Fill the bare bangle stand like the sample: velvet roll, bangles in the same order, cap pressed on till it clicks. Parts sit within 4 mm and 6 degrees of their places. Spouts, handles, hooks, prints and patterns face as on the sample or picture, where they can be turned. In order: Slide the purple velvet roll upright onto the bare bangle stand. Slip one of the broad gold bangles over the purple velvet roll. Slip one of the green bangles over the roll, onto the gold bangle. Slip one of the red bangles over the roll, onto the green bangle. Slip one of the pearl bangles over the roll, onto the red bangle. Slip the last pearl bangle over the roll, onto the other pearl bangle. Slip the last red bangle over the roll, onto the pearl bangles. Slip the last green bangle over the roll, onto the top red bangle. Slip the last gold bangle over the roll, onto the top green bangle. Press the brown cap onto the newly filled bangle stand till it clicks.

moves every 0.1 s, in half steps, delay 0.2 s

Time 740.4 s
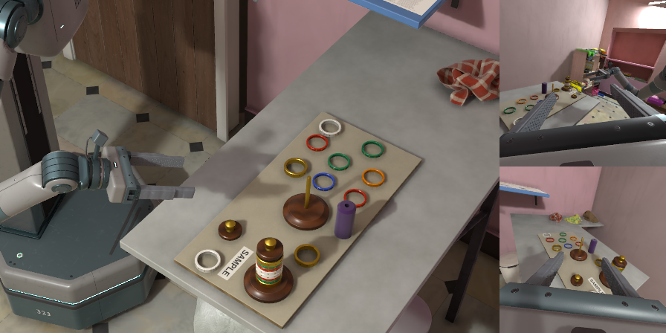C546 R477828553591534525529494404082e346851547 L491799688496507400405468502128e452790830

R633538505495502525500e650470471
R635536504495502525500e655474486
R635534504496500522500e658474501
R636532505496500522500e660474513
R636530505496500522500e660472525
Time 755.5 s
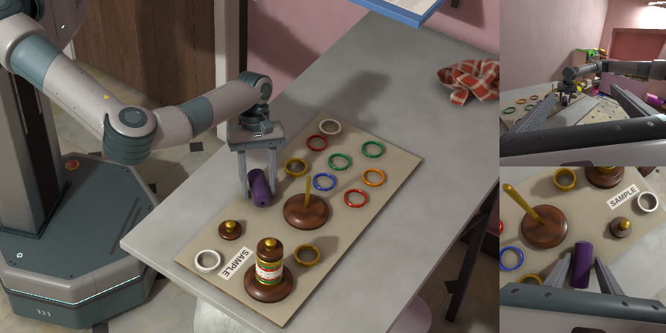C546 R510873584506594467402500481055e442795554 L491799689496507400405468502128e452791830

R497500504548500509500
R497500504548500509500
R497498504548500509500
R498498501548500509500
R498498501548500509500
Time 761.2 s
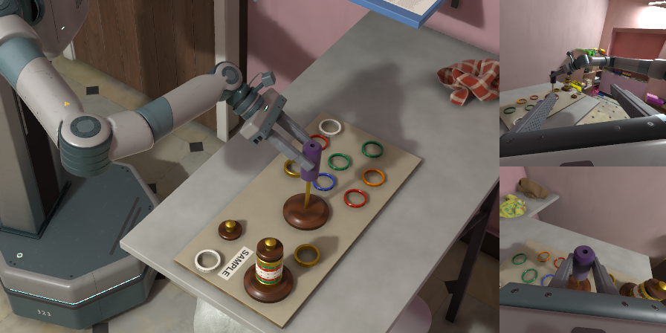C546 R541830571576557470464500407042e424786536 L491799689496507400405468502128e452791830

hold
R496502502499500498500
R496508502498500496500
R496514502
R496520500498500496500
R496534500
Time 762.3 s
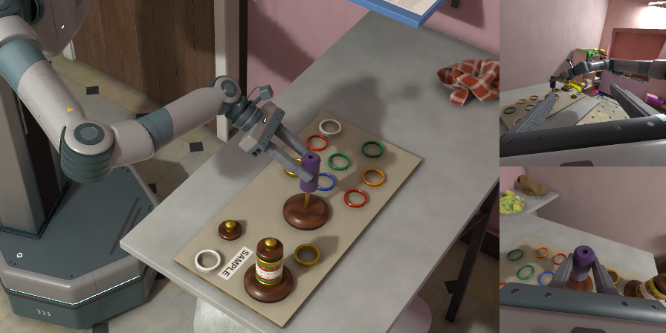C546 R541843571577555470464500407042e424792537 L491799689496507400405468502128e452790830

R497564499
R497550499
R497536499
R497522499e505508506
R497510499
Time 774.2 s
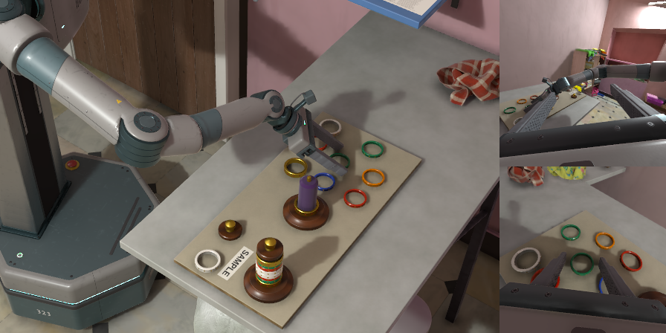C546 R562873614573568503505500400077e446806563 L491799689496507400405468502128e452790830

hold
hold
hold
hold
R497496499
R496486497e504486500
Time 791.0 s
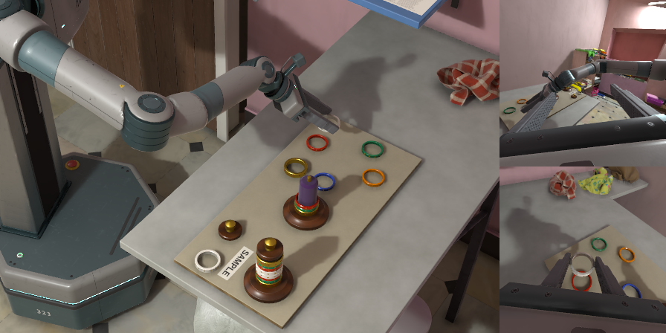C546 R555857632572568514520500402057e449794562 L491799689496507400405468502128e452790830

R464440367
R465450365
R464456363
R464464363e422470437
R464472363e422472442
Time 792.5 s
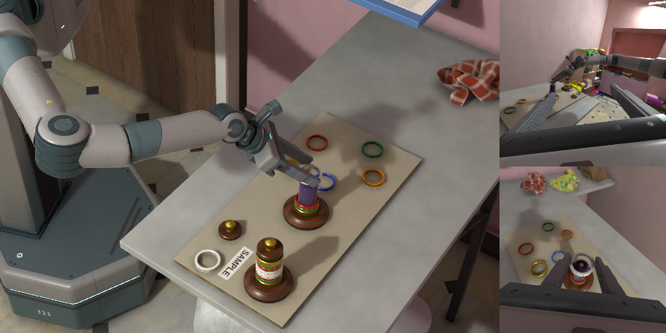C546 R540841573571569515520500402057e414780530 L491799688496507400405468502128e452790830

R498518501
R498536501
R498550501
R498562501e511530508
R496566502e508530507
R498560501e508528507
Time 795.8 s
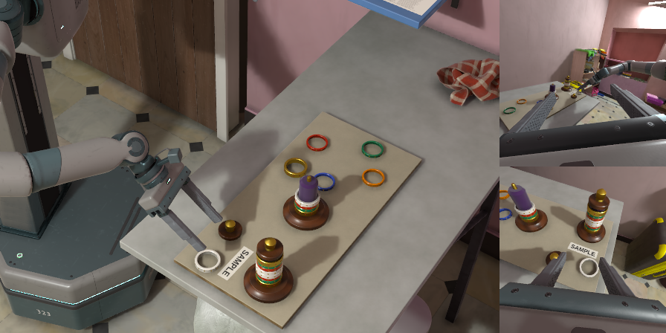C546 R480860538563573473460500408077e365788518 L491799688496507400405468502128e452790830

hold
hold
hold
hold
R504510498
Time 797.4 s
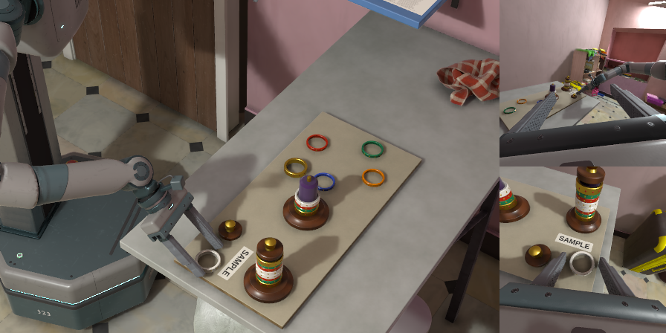C546 R483873534561573471457499410077e371792518 L491799688496507400405468502128e452790830

hold
hold
hold
R498494501
R501484502500500500496
R505466506
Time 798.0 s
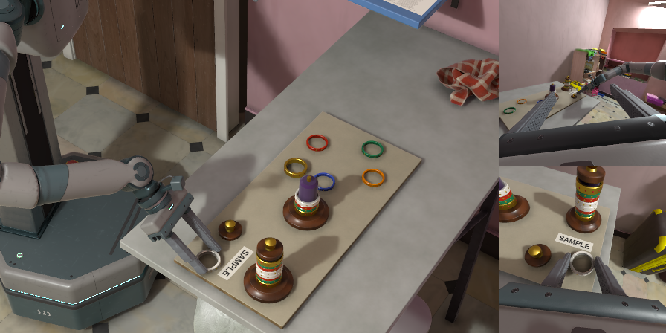C546 R483873534561573471457499410057e371792518 L491799688496507400405468502128e452790830

R523442517
R541420531500498500500
R563410546500496500500
R580408557500494500500
R591416565500494500500e593482514
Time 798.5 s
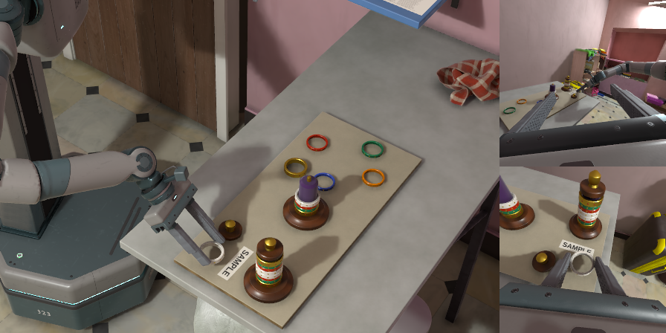C546 R488864536561573471458500409057e375789519 L491799688496507400405468502128e452790830

R597424569500492500500e603478520
R601432571500492500500
R602438573499492498500
R605446576499492498500
R608454577499492498500
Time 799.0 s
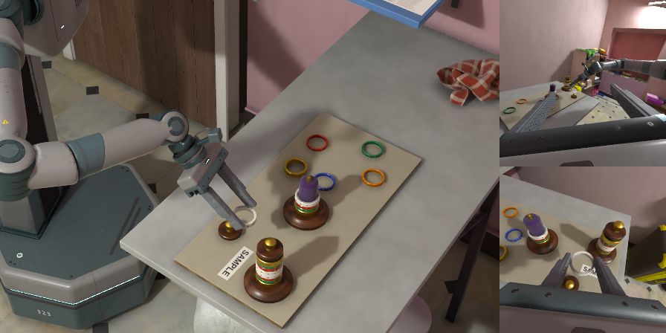C546 R508848550562574474462500407057e396786523 L491799688496507400405468502128e452790830

R608462577499492498500e614488553
R604472574
R593482566501496497500
R577494557
R554506539
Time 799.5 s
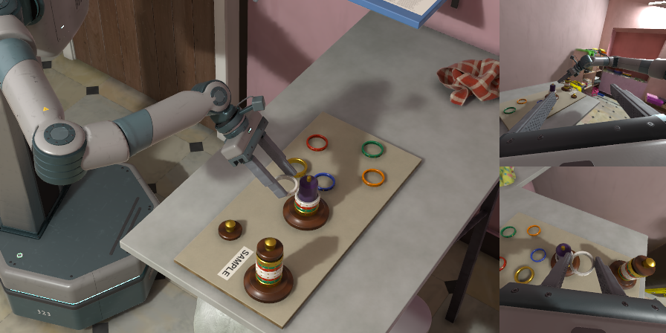C546 R530840565564573477467499406057e419784533 L491799688496507400405468502128e452790830

R533512524500498500500
hold
R504504503
hold
hold
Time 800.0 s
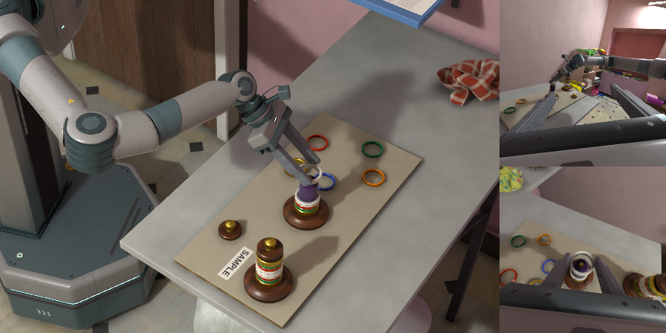C546 R540841572564573478468499405057e426785538 L491799689496507400405468502128e452790830

hold
R497506499
R496516500
R496530500
R497542499499500498500
R497554499e503526505
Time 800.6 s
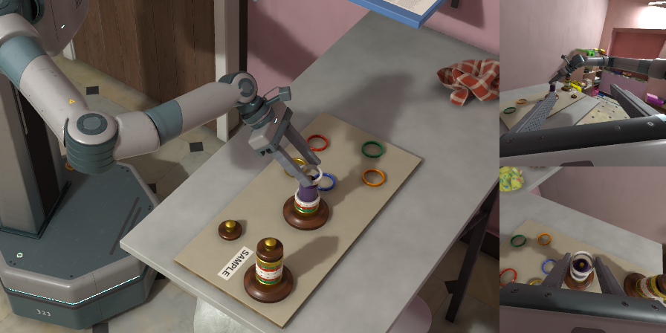C546 R540843572564573478468499405057e426787538 L491799689496507400405468502128e452790830

R497558499
R498552501
R498544501
R498528501
R497520499
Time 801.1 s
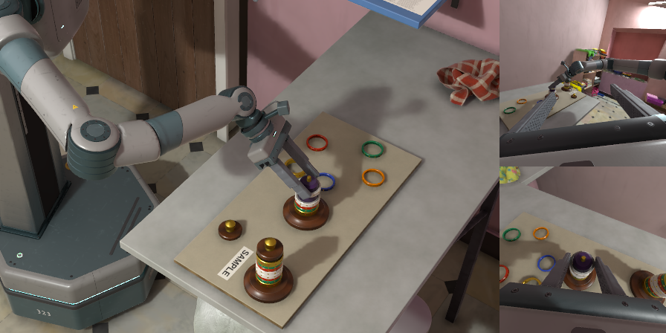C546 R540854572565573478468499405057e427792539 L491799689496507400405468502128e452790830

hold
R497502499500500500520
hold
hold
hold
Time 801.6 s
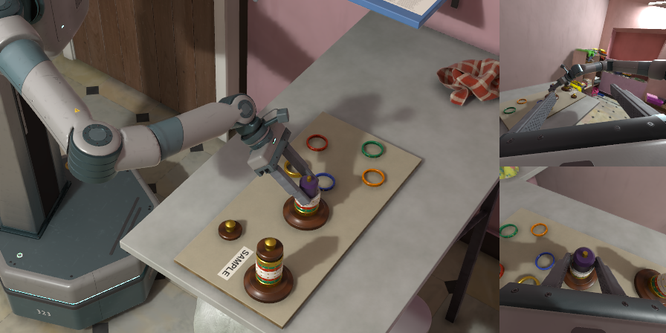C546 R540858572565573478468499405074e427794539 L491799689496507400405468502128e452790830

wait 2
R485494506
R471488513500496500500
R447478532500492500500
R432472556501486497500e473486478
R444474588501480497500
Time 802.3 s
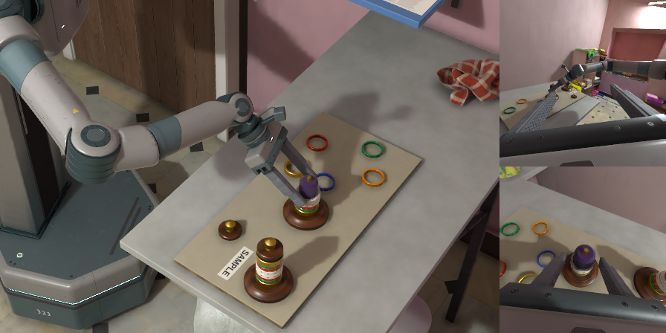C546 R537857573565573478469499405077e426793539 L491799689496507400405468502128e452790830

R469482613501474497500
R505492631501470497500
R529502636501468497500e558512546
R542508636501468497500e565512554
R546514634500468496500e568510561
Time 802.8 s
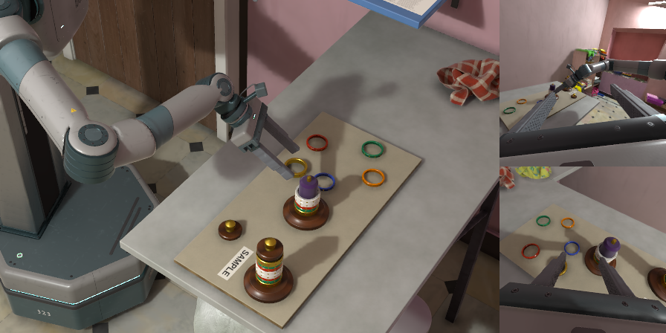C546 R531853593569572489485500401077e425793538 L491799689496507400405468502128e452790830

R542518632500470496500
R538524625501472497500
R533528607501478497500
R527532585501482497500
R517532554e527522538
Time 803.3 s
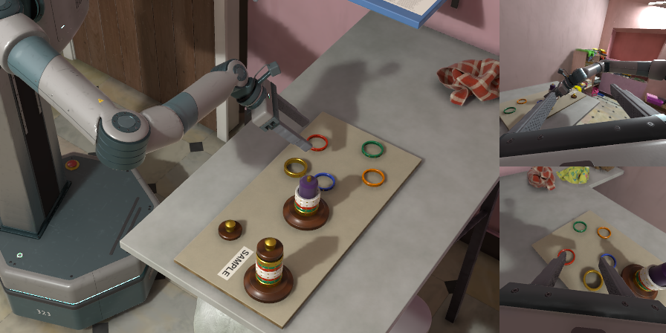C546 R541857621571570505507500400077e439796550 L491799689496507400405468502128e452790830

R510526528
R504514512500496500500
R500506504500498500500
R498500501
hold
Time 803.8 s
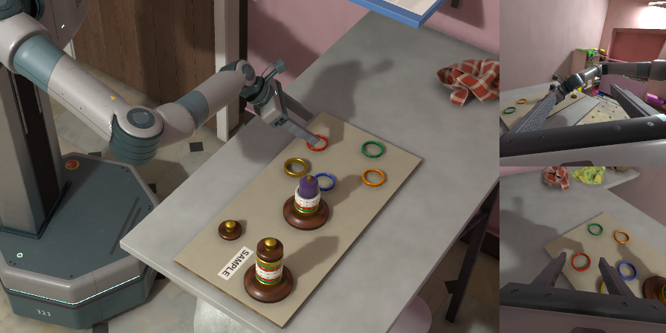C546 R544863630571570509513500401077e445800558 L491799689496507400405468502128e452790830

hold
R504510498
R509524500
R514536502502500499500
R519542501
R519538501
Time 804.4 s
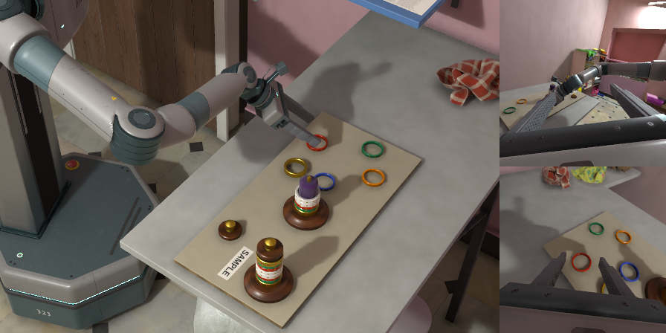C546 R546866631571570509513500401077e445802559 L491799689496507400405468502128e452790830

R516534501
R510522502
R507514501
hold
hold
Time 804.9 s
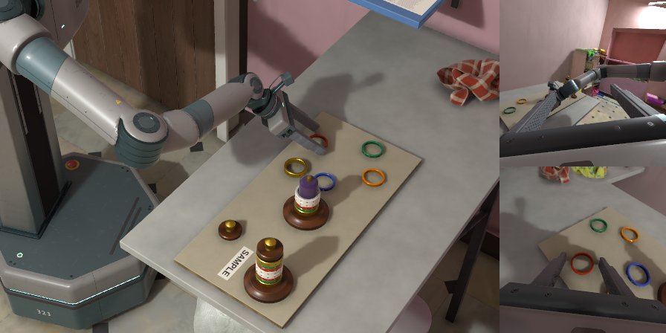C546 R549873631571570510513500401077e446806562 L491799689496507400405468502128e452790830

hold
R497498499500500500473
hold
hold
hold
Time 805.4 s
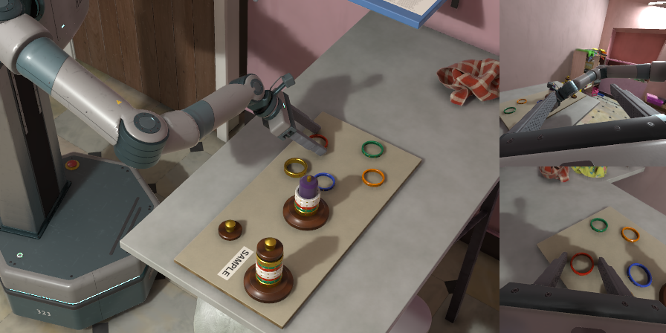C546 R550873631571570510513500401055e446807563 L491799689496507400405468502128e452790830

R497496499
R495482496e503484496
R496464488
R492434468
R491412444500498500500
R485400420e467426438
R484402400
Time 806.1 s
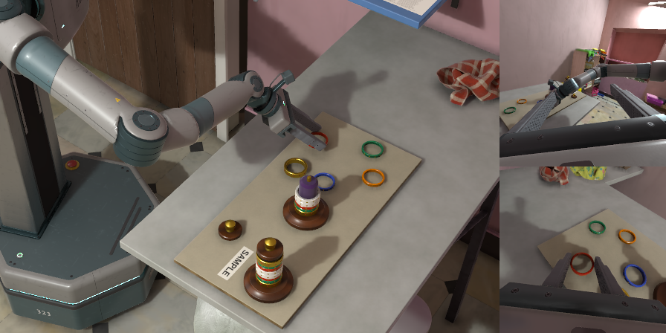C546 R549867628571570510513500401055e444801558 L491799689496507400405468502128e452790830

R480410389500498500500
R480420380
R479428373500498500500e429442429
R479438369500498500500e427446434
R478448367500498500500
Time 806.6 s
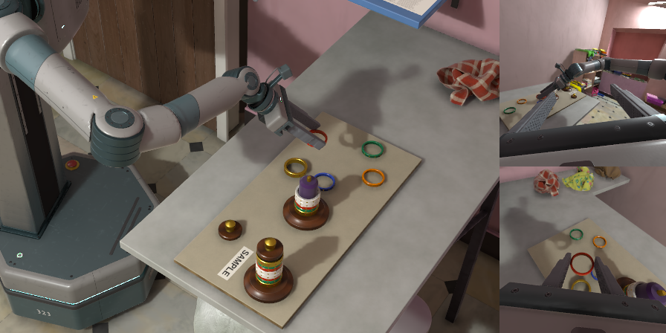C546 R546850610571570510515500401055e435789546 L491799689496507400405468502128e452790830

R478458367500498500500
R480474380
R481490395
R486504426e470496482
R492512455
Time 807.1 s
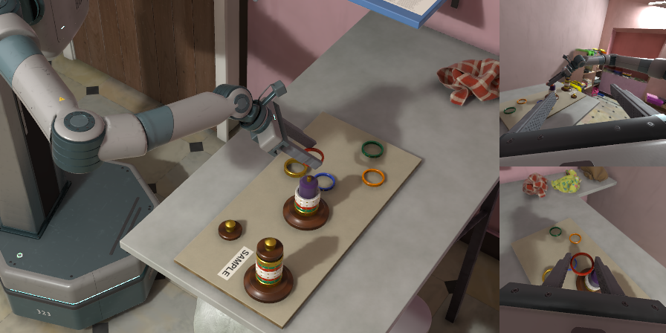C546 R542840583571570512516500401055e420781534 L491799689496507400405468502128e452790830

R496510480
hold
hold
hold
R497506499
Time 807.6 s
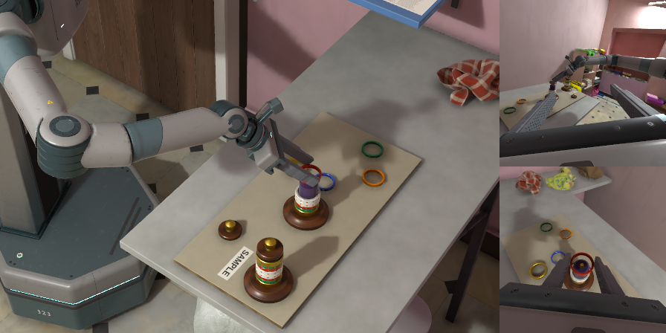C546 R540841573571570512516500401055e415781531 L491799689496507400405468502128e452790830

R497514499
R497526499
R497536499
R498544501
R498546501
R498542501
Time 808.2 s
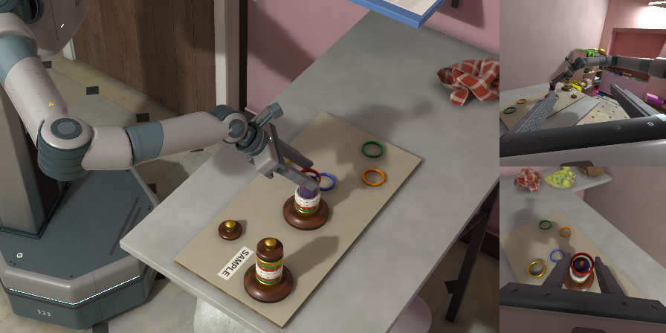C546 R540845572571570512516500401055e415783531 L491799689496507400405468502128e452790830

R498534501
R496524502
R498514501
R497506499
R497504499500500500520
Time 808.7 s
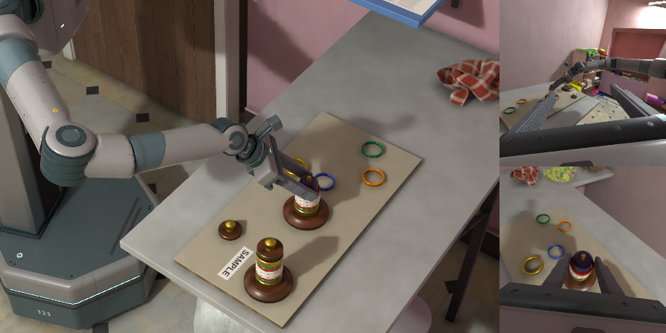C546 R540854572571570512516500401055e416788532 L491799688496507400405468502128e452790830

hold
hold
hold
hold
hold
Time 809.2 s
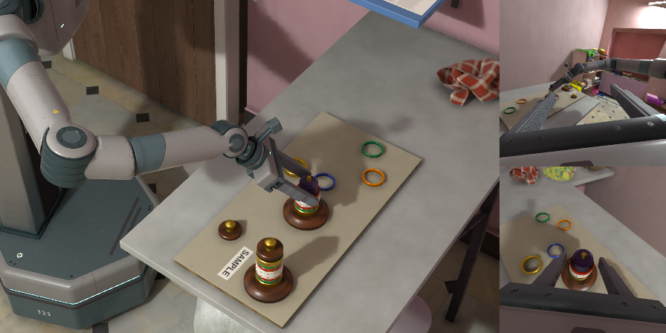C546 R540855572571570512516500401075e416788532 L491799689496507400405468502128e452790830

R496482500
R494464501e498476496
R495432512
R502414530501502497500
R525424561
R550454587
R571492605501502497500e595506565
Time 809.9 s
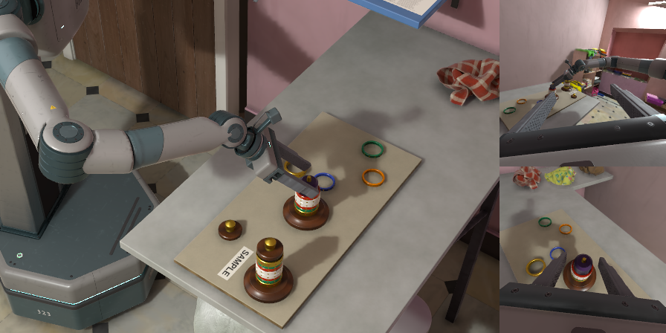C546 R540845575572569511515500401075e417783532 L491799688496507400405468502128e452790830

R580518609501504497500e602522578
R580536609500504496500e602532587
R576542607500504496500e595540590
R575546605500504496500e591542597
R575548605e585544602
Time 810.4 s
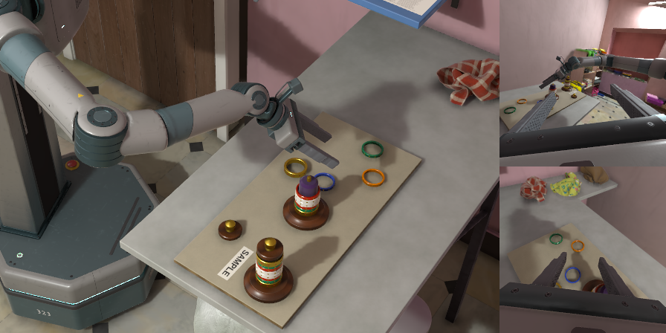C546 R556845596573568510514500401075e436786547 L491799689496507400405468502128e452790830

R576550602500504496500e582544608
R574548599
R565548586
R554544569501502497500
R538536543
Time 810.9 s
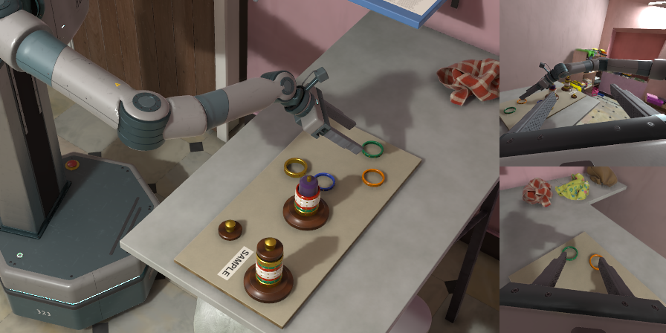C546 R572856617574567509511500401075e453795568 L491799689496507400405468502128e452790830

R523528522
R511514508
R502506504
hold
hold
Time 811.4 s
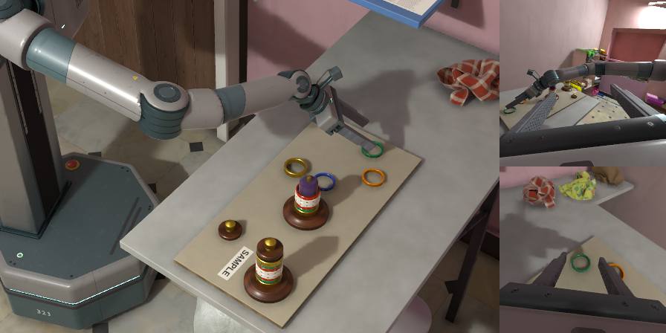C546 R579862625575566508511500401075e457799577 L491799689496507400405468502128e452790830

hold
R502510499
R509524500
R516538501
R519542501
R519538501
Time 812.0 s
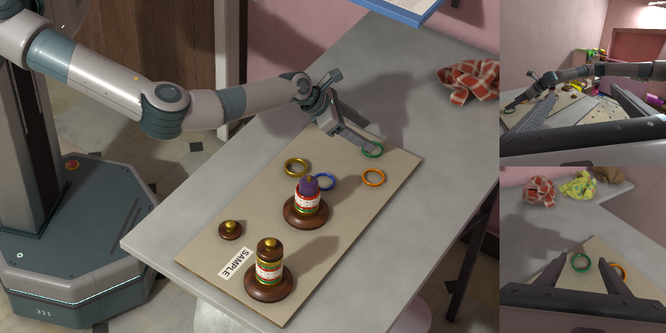C546 R580865625575566508511500401075e458801579 L491799689496507400405468502128e452790830

R514532502
R510522502499500498500
R506514499
hold
R499502498
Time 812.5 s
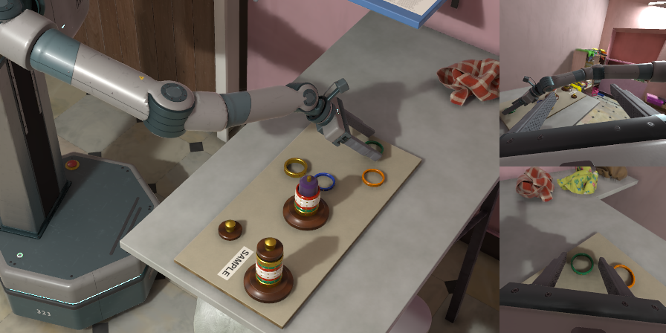C546 R584872626575566508511500401075e459805585 L491799689496507400405468502128e452790830

hold
R496498500500500500475
hold
hold
hold
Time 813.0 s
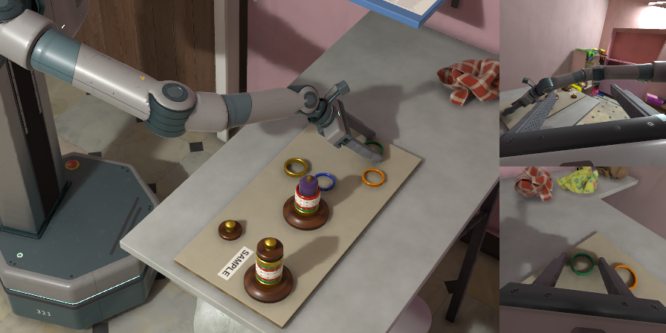C546 R585873626575566508511500401073e459806585 L491799689496507400405468502128e452790830

R496496497
R495484496
R491466491
R478440475500502500500e489462458
R463418456500504500500e481448433
R447408433500508500500e467444411
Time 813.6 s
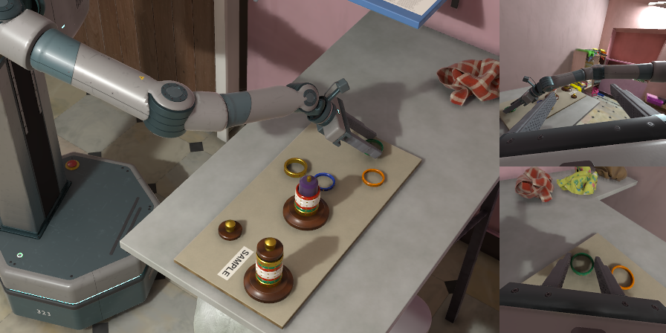C546 R584869625575566508511500401054e459803582 L491799689496507400405468502128e452790830

R434410422501510502500e456448403
R424418411501514502500e448452401
R421424406500516500500
R418434400500516500500
R417438397500518500500
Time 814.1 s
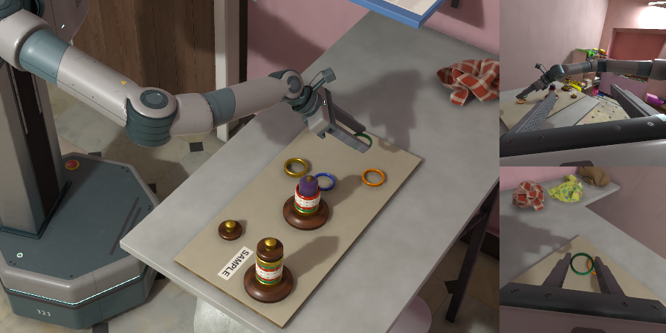C546 R572853611575566503504500400054e452794566 L491799689496507400405468502128e452790830

R413448394501518502500e426472415
R412454393501516502500e424474420
R411464391500514500500e418472421
R413472394500512500500
R421486406
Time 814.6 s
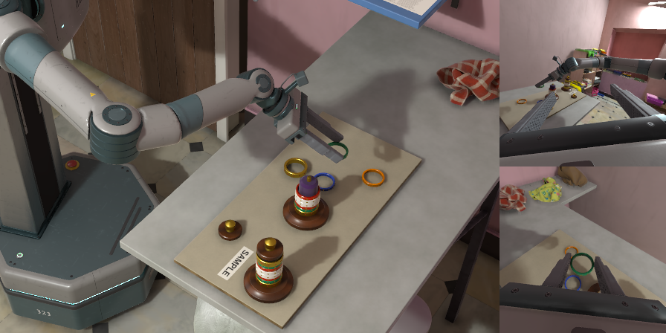C546 R553841588575565493491500400054e433786544 L491799689496507400405468502128e452790830

R434496422501506502500
R455508445
R472514467
R485512485
hold
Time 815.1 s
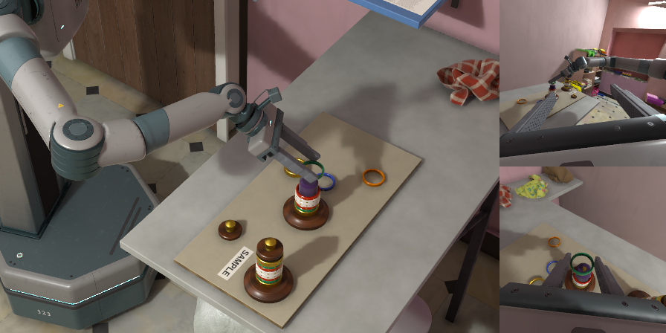C546 R541841573575566490487500401054e419786533 L491799688496507400405468502128e452790830

hold
hold
R497506499499500498500
R497516499
R497530499
R498540501
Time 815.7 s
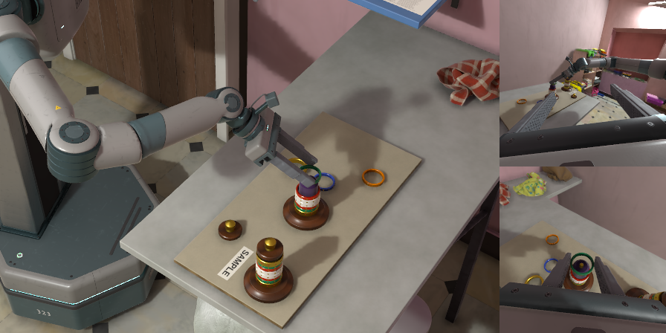C546 R540842572575566490487500401054e418787533 L491799689496507400405468502128e452790830

R498544501e505522506
R498542501e505520506
R498530501e505512504
R497520499
R497510499
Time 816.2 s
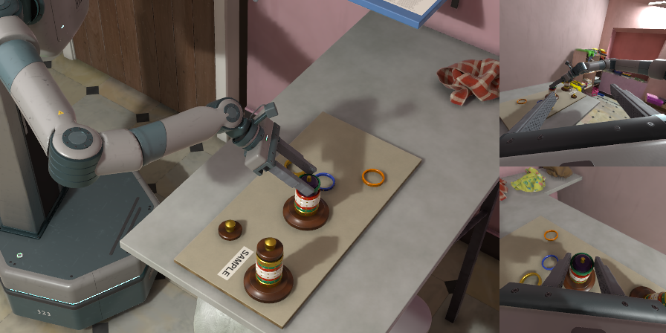C546 R540850572575565490487500401054e419791534 L491799689496507400405468502128e452790830

R499502498500500500520
hold
hold
R498498501
hold
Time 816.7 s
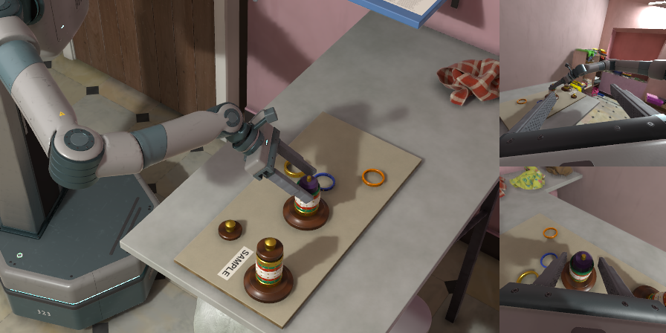C546 R540852572575565490487500401074e419792534 L491799689496507400405468502128e452790830

hold
R484494504
R467492510500496500500
R440490532501492502500
R420494558500486504500
R418502588501482506500e484498490
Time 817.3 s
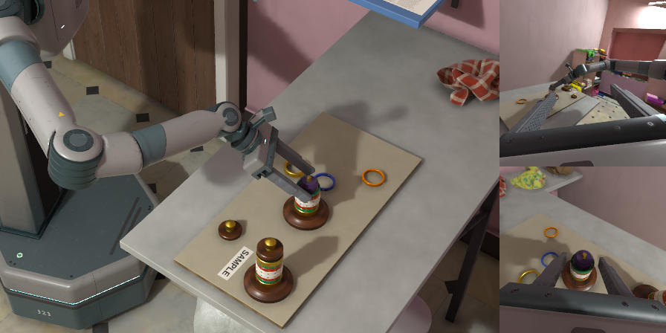C546 R537852573575566491488500401074e416792532 L491799689496507400405468502128e452790830

R432512612499478507500e509498504
R462524626500476509500
R490534627500476509500
R512542609501480506500
R524544585500486504500e560524545
